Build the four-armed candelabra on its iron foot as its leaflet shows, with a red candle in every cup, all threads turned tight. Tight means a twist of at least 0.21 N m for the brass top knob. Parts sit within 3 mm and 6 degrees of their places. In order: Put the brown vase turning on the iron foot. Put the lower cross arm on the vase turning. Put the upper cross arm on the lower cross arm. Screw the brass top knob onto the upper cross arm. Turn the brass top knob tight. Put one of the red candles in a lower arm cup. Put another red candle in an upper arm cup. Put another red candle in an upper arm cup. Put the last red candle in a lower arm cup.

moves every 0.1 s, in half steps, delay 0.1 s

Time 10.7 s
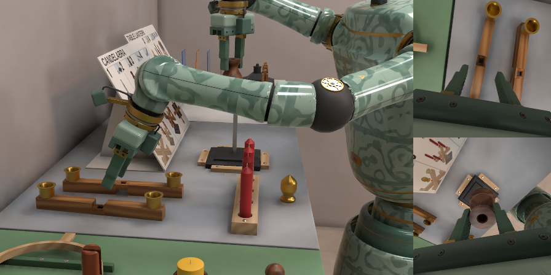C516 R521548566500600501573499569041e532504637 L461587480457590508520500598052e557546467

R509510461497510500500
R503516483
hold
hold
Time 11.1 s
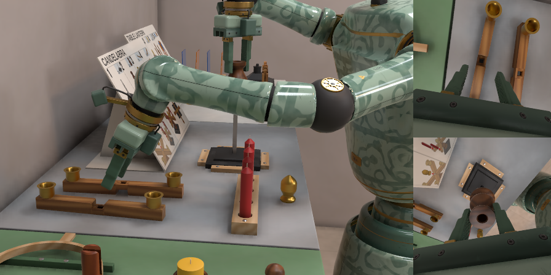C516 R523549557500600500579500561041e531505628 L461587480457590508520500598052e557546467

R503498500
hold
R501504499
R500516497
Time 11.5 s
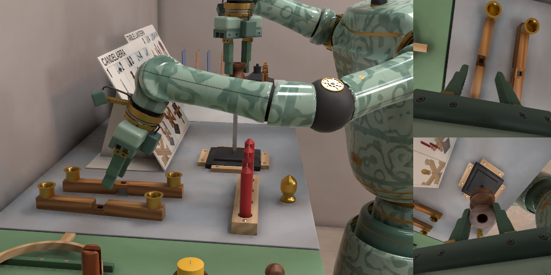C516 R523550557500600500579500561041e531505628 L461587480457590508520500598052e557546466

R500528497
R500538500
R501550501
R501564501
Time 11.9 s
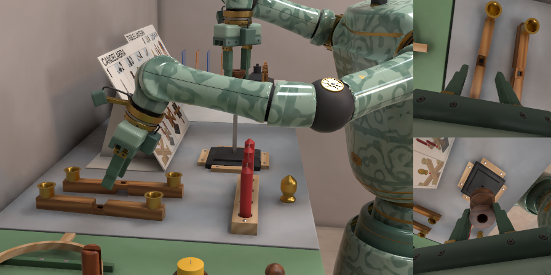C516 R523555556500600500579500561041e530508628 L461587480457590508520500598052e557546466

R500572500
R500576500
R500574500
R500568500
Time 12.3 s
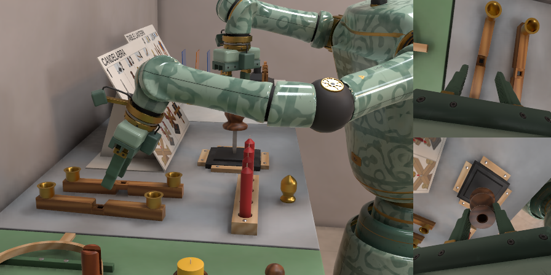C516 R523570556500600500579500561041e528517629 L461587480457590508520500598052e557546466

R500558500e496540501
R500544500e497536500
R500528500
R500512500
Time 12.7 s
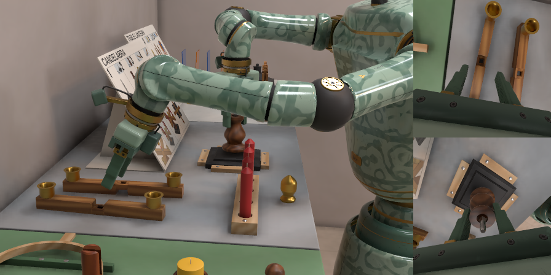C516 R523583556500600500579500562041e527526629 L461587480457590508520500598052e557546467

hold
hold
R500500500500500500527
hold
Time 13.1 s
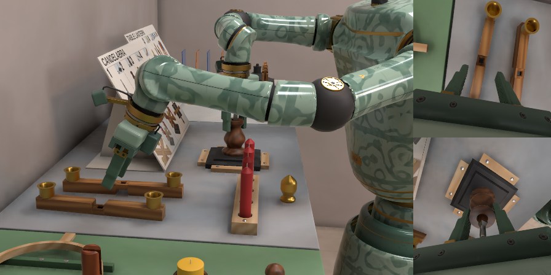C516 R523585556500600500579500561041e526527629 L461587480457590508520500598052e557546467

hold
hold
R503486500
R503466500
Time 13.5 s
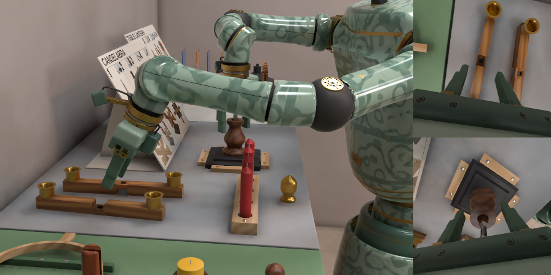C516 R523585556500600500579500561068e526527629 L461587480457590508520500598052e557546467

R500442506501502501500
R498424516501506501500
R494418534500512500500
R489424558500522500500
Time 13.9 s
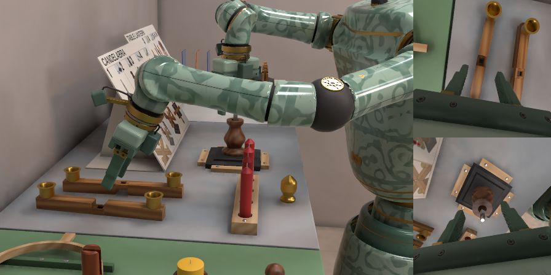C516 R523572558499600500581500559068e527520630 L461587480457590508520500598052e557546467

R483436580500530500500
R480450597500534500500
R479464604501534499500
R478472606501534499500
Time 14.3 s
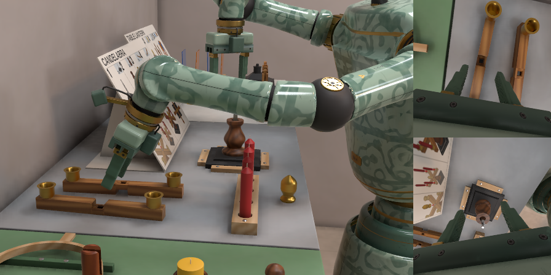C516 R519560576499600499591501541068e530513645 L461587480457590508520500598052e557546467

R477480609501534499500
R476486610500536500500e537506584
R476492610501536499500e541510583
R475494611501536499500e543508573
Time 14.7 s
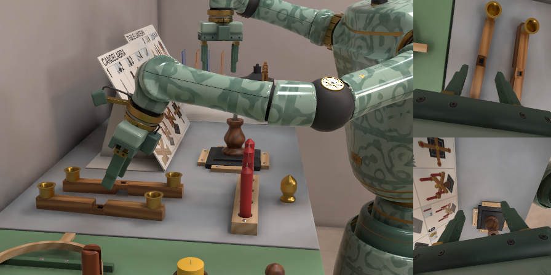C516 R513556598500600499599500517068e538512663 L461587480457590508520500598052e557546467

R475496611503536500540
R476498613501536501540
R476502610501532501527
R476506607501528499500
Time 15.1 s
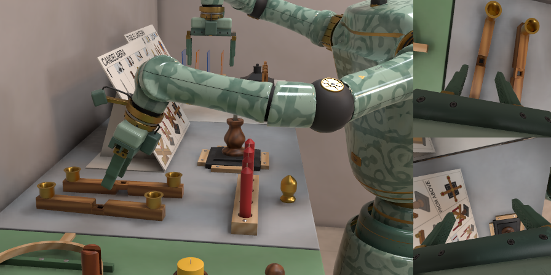C516 R508555621499600499600501491110e547514678 L461587480457590508520500598052e557546466

R479510590501520499500
R485512568501512501500
R491510542
hold
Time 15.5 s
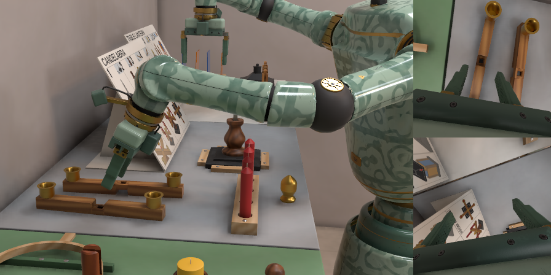C516 R504557638499600500598500479110e555516687 L461587480457590508520500598052e557546466

R500500503501500499500
hold
hold
R501500501 L501520499
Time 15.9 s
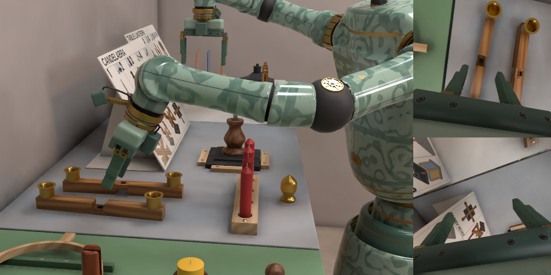C516 R503557639500600500598500479110e556517687 L461587480457590508520500598052e557546466

L503540497
L503554497
L501554499
L503546500
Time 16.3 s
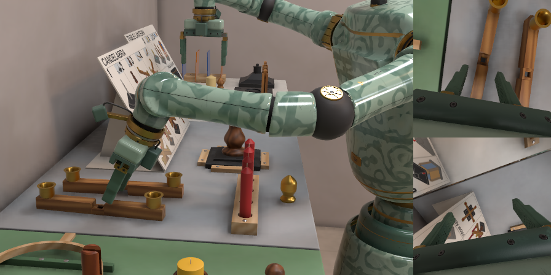C516 R503558639500600500598500479110e556517688 L461596479457590508520500598052e557550467

L503532500500500500460
L503518500500500500460
L500506500500500500460
L500498500
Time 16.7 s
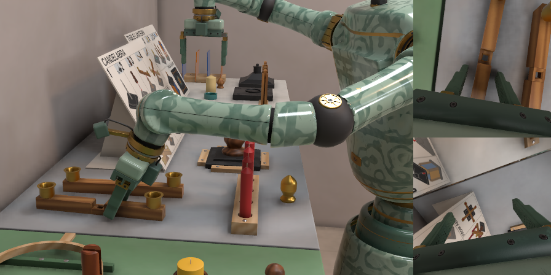C516 R503558639500600500598500479110e556517688 L462602479457590509520500598052e558553468

hold
hold
L501498499500500500466
Le501506504
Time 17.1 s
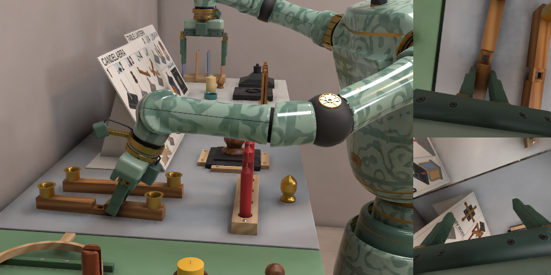C516 R503558639500600500598500479110e556517688 L462602479457590509520500598024e558553468

L503494500
L503476503
L504452501500502500500
L514424506499510499500
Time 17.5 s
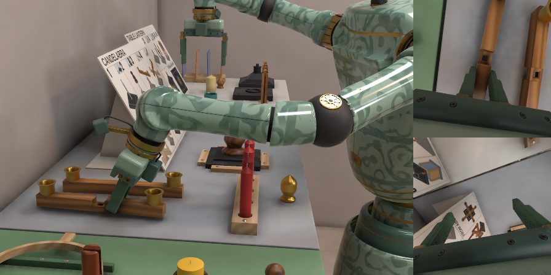C516 R503558639500600500598500479110e556517688 L462599479457590509520500598024e558553468

L527406513496520496500
L545402523496534493500
L559408535494544491500
L572420545496548490500
